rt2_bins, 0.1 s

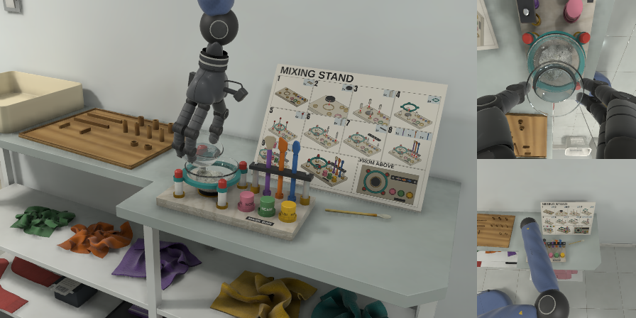R 720 -362 134, -6 15 -99, -94 -34 1, 90, tips 0 -61 177, 15 53 178, -15 51 178. Base. Camera 133 -1138 518, 62 68 -40, 75 -66 3

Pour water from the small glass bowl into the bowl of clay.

0 129 127 128 132 130 128 129 128 128 128 128 128 128 128 128 128 128 128 128
